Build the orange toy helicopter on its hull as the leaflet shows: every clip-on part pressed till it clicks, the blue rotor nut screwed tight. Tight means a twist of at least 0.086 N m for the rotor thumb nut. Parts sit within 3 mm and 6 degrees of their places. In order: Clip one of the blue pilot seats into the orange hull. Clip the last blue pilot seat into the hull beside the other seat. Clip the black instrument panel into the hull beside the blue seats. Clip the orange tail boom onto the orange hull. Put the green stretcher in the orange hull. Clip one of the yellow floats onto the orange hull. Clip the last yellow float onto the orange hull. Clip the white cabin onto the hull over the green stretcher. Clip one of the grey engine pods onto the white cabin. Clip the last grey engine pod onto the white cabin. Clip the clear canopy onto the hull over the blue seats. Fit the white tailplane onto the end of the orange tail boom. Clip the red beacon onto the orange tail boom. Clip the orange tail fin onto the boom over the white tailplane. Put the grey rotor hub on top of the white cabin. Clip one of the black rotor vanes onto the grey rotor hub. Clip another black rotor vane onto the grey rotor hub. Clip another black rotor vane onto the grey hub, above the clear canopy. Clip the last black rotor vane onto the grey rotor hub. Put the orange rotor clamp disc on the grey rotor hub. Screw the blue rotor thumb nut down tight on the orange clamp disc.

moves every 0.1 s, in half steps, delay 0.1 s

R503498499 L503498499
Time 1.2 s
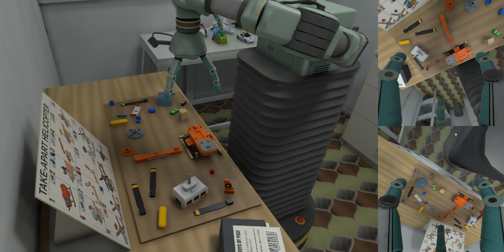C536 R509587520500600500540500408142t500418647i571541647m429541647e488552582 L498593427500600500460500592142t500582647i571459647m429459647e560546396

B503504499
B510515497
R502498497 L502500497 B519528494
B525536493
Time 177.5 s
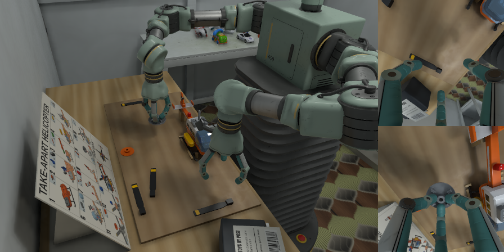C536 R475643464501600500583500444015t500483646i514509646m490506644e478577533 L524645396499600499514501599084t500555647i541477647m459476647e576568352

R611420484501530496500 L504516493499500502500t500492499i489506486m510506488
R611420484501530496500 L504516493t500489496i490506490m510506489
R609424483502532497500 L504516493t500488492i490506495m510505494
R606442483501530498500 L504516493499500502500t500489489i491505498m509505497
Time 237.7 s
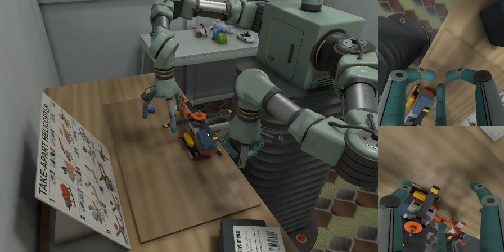C536 R480636451500600500460500592140t500422648i567539648m433539648e481561520 L537641404499600500489500401022t500519633i517490632m484491633e581587350

Rt500495499
hold
hold
R502488504t500506500i496498500m504498500
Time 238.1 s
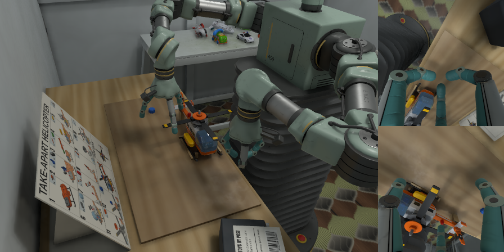C536 R480636451500600500460500592142t500417647i571541646m429541647e481561520 L537641404499600500489500401022t500519633i517490632m484491633e581587350

R501478506t500513500i489494500m511494500
R501468506i490494500m510494500
R499468509500498500500t500509500i490494500m509494500
R495476523500494500500t500506500i490494500m510494500
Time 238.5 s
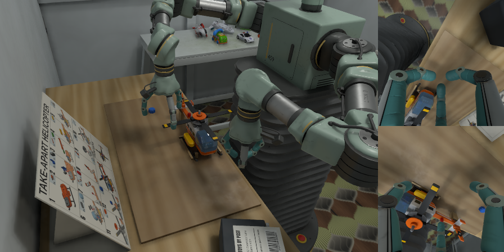C536 R480633452500600500460500592123t500430647i560535647m440535647e482559521 L537641404499600500489500401022t500519633i517490632m484491633e581587350

R490488537500492500500t500505500i490494500m510494500
R485494548500488500500t500505499i490494500m510495500
R485500552500488500500t500507499i490494500m510495500
R483508556500486500500t500508500i490494500m510494500
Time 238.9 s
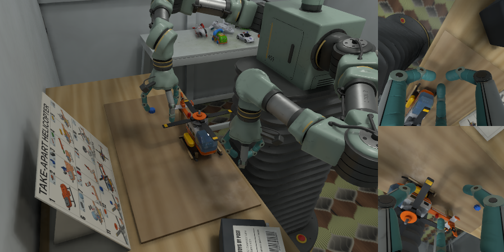C536 R477631458500600500455500589096t500439647i546527647m453527647e481557527 L537641405499600500489500401022t500519633i517490632m484491633e581587350

R482516560500486500500t500509500i490494500m510494500
R480522561500486500500t500509500i490494500m510494500
R481526562500484500500t500509500i490494500m510494500
R481528562500484500500t500508500i489494500m511494500
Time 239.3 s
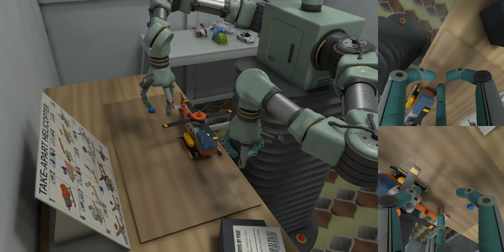C536 R474635468500600500448500585070t500450647i534519647m466520647e480559536 L537641405499600500489500401022t500519633i517490632m484491633e581587350

R481528562501484498500t500512500i489494500m511494500
R481528562500484500500t500512500i495497500m505497500
R481528562500484500500t500512500i495497500m505497500
R481528562500486500500t500512500
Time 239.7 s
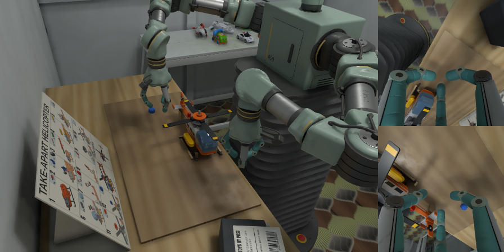C536 R471640477500600500440500580046t500465647i525514647m475515647e480561545 L537641405499600500489500401022t500519633i517490632m484491633e581587350

R481528562500486500500t500502499i494497498m506496498
R481528562500486500500t500503500i499500500m501499500
R481528562500484500500t500503499i498499499m502499499
R481526562500484500500t500507499i495497498m505497498
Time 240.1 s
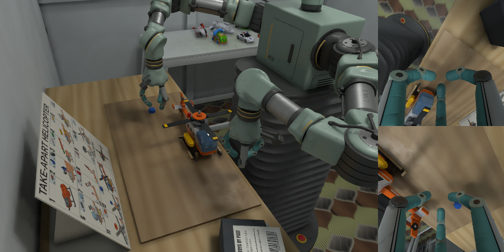C536 R468645487500600500433500575037t500471646i521513646m478512646e481564553 L537641405499600500489500401022t500519633i517490632m484491633e581587350

R480526561500484500500t500500501i501500500m499500500
R480526561500484500500t500502499i498499499m502499499
R480528561500486500500t500500501i504502501m496502501
R482526557500486500500i503502501m497502501
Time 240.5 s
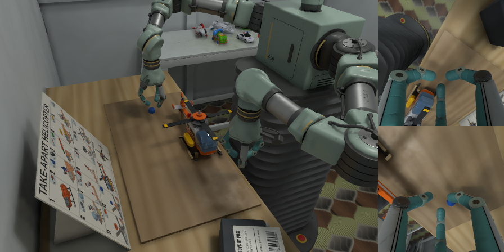C536 R464650497500600500427500568032t500474646i520511645m480511645e482566561 L537641405499600500489500401022t500519633i517490632m484491633e581587350

R484524554500488500500
R486524551500488500500
R487524546500488500500
R490522537500490500500
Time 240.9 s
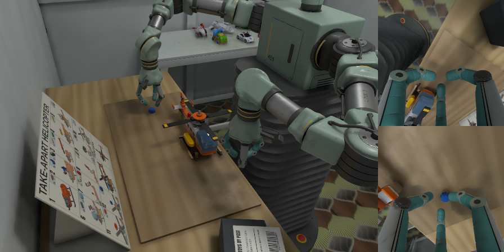C536 R461654506500600500422500563036t500474647i522513646m477513646e484568567 L537641405500600500489500401022t500519633i517490632m484491633e581587350

R492520526
R495520518500496500500
R498520513
R499514509502498501500
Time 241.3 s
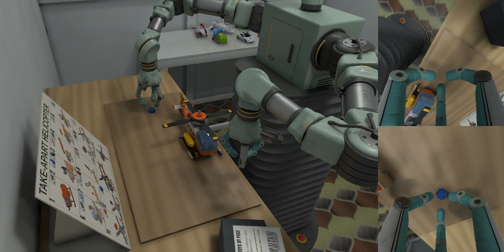C536 R460658509501600500420501560036t500474647i522513646m477513646e485570569 L537641405500600500489500401022t500519633i517490632m484491633e581587350

hold
hold
hold
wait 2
R503496499
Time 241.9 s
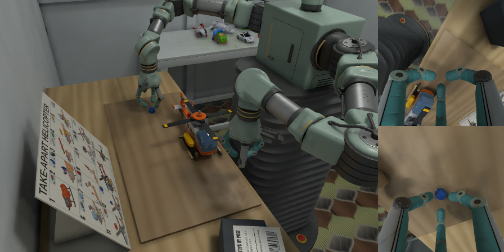C536 R460659510500600501420500560036t500474647i522513646m477513646e484571569 L537641405500600500489500401022t500519633i517490632m484491633e581587350

R504496498
hold
hold
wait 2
L490494515t500508500i507496501m493496500
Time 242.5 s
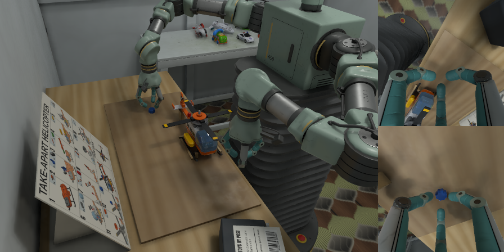C536 R460659510500600501420500560036t500474647i522513646m477513646e484571569 L537641405500600500489500401022t500519633i517490632m484491633e581587350

L476490530t500515502i514492505m486491504
L458484549t500517508i517490511m483490511
L444478564t500515511i512493510
L433474578i508495507m491495507
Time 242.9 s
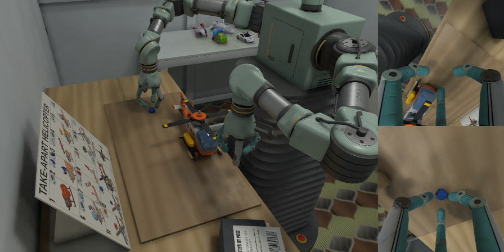C536 R460659510500600501420500560036t500474647i522513646m477513646e484571569 L532639411500600500489500401061t500538641i533481642m467481642e571587354

L425472585i504498503
L427474586500502500500t500502501
L431476579t500501500
L448492562t500501500
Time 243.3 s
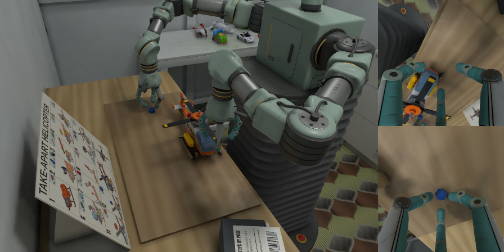C536 R460659510500600501420500560036t500474647i522513646m477513646e484571569 L519635425500600500488500401070t500542645i537479645m463478645e554585364

L465506542500500500500
L483510522
hold
hold
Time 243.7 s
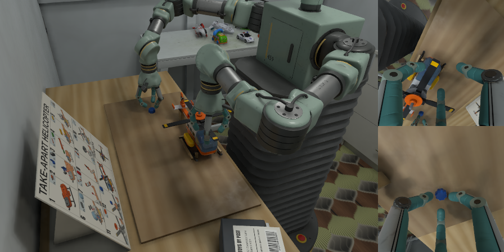C536 R460659510500600501420500560036t500474647i522513646m477513646e484571569 L514636430500600500488500401070t500543645i537479645m463478645e548586370

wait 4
L504500498
L505500496
hold
hold
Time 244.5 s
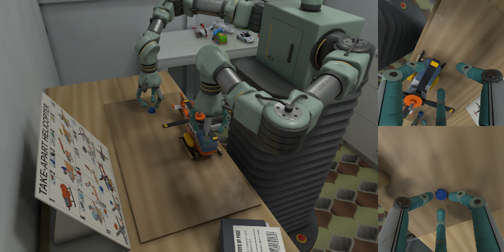C536 R460659510500600501420500560036t500474647i522513646m477513646e484571569 L515637430500600500488500401070t500543645i537479645m463478645e548586369

hold
L503514499
L502528497
L501528496
L496516495502500501500
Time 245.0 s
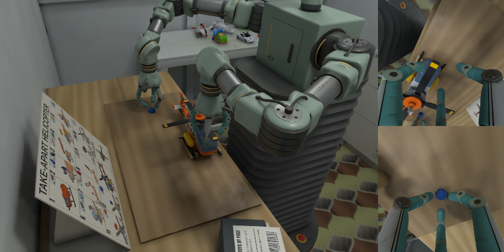C536 R460659510500600501420500560036t500474647i522513646m477513646e484571569 L515640430500600500488500401070t500543645i537479645m463478645e549588369

L495506497
L495500497
hold
hold
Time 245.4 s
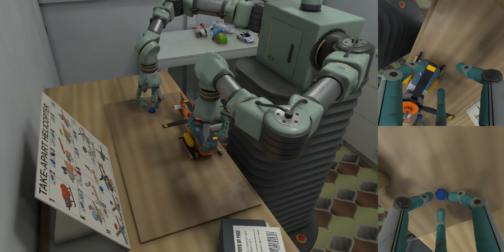C536 R460659510500600501420500560036t500474647i522513646m477513646e484571569 L514641429500600500488500401070t500543645i537479645m463478645e549589369

L504492501
L506484502
L508468503
L506456502
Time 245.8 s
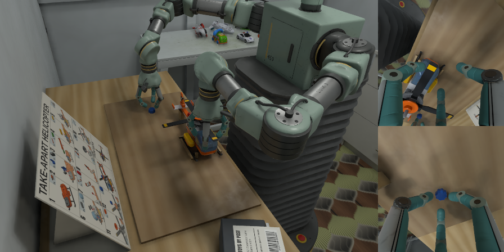C536 R460659510500600501420500560036t500474647i522513646m477513646e484571569 L514640429500600500488500401070t500543645i537479645m463478645e549588369

L506462502
L504476501
hold
hold
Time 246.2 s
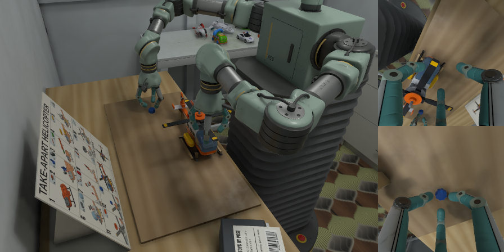C536 R460659510500600501420500560036t500474647i522513646m477513646e484571569 L514635429500600500488500401070t500543645i537479645m463478645e549585369

hold
R503514499497500501500 L510500485
R502530501 L519502467
R503536502 L530506443
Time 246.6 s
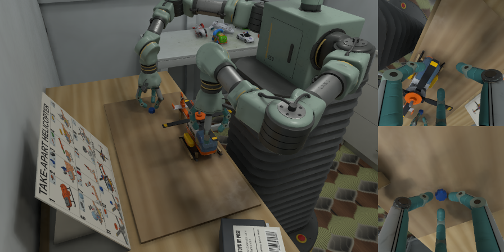C536 R460661510500600500420500560036t500474647i523513646m477513646e484572569 L515635427500600500488500401070t500543645i537479645m463478645e550585367

R504532501 L539508425
R504518498 L546510411
L552510402
R503502499 L552510402
